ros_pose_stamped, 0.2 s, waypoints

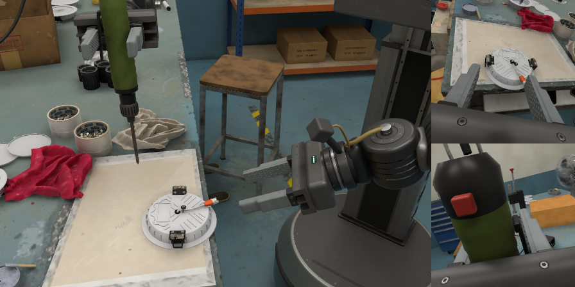R 755 -199 1122, 73 68 11, 68 -73 -2, 43. L 650 -48 898, 45 -79 -42, -87 -50 0, 60. Camera 1069 211 1327, -65 -50 -57, -61 79 0
right_pose: {position: {x: 0.7548, y: -0.1993, z: 1.1221}, orientation: {x: -0.621, y: -0.239, z: -0.692, w: 0.280}}
right_gripper: {position: 0.0433}
left_pose: {position: {x: 0.6504, y: -0.0478, z: 0.8984}, orientation: {x: 0.729, y: -0.424, z: 0.466, w: 0.268}}
left_gripper: {position: 0.0600}

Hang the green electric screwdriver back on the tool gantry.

right_pose: {position: {x: 0.7548, y: -0.1993, z: 1.1221}, orientation: {x: -0.621, y: -0.239, z: -0.692, w: 0.281}}
right_gripper: {position: 0.0408}
left_pose: {position: {x: 0.6506, y: -0.0478, z: 0.8985}, orientation: {x: 0.729, y: -0.424, z: 0.466, w: 0.268}}
